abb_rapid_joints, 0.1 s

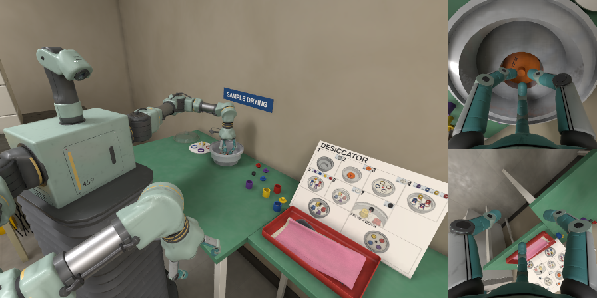R joints 86 30 -76 101 -112 97 132, 489 -30 136, -1 39 -92, -1 92 39, 80, tips 0 -48 147, 41 24 147, -42 24 147. L joints 86 110 -90 97 -121 103 95, 210 663 55, 0 0 -100, -76 65 0, 21, tips 0 19 146, 16 -9 147, -16 -9 146. Torso joints 344. Base. Camera 725 -332 616, -42 79 -44, 87 48 3
T_ROB_R: MoveAbsJ [86.3,29.7,-76.0,101.5,-112.5,96.6,131.8], vmax, fine, tool0;
T_ROB_R: g_MoveTo 80.2;
T_ROB_R: Set_thumb [0.0,-48.3,146.8];
T_ROB_R: Set_index [41.5,23.9,146.6];
T_ROB_R: Set_middle [-41.6,24.1,146.8];
T_ROB_L: MoveAbsJ [85.7,110.1,-90.4,97.3,-121.2,102.8,94.6], vmax, fine, tool0;
T_ROB_L: g_MoveTo 21.4;
T_ROB_L: Set_thumb [0.0,18.9,146.2];
T_ROB_L: Set_index [16.2,-9.4,146.7];
T_ROB_L: Set_middle [-16.1,-9.0,146.3];
Set_torso [344.4];
Set_base [0.0,0.0,0.0];

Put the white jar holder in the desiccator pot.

T_ROB_R: MoveAbsJ [86.3,29.7,-76.0,101.4,-112.5,96.6,131.8], vmax, fine, tool0;
T_ROB_R: g_MoveTo 80.5;
T_ROB_R: Set_thumb [0.0,-48.5,146.7];
T_ROB_R: Set_index [41.9,24.4,146.5];
T_ROB_R: Set_middle [-41.9,24.4,146.9];
T_ROB_L: MoveAbsJ [83.3,110.3,-84.3,97.5,-122.5,107.9,92.1], vmax, fine, tool0;
T_ROB_L: g_MoveTo 21.2;
T_ROB_L: Set_thumb [0.0,18.2,146.7];
T_ROB_L: Set_index [16.1,-9.4,146.7];
T_ROB_L: Set_middle [-15.7,-9.1,146.4];
Set_base [0.0,-0.1,0.0];
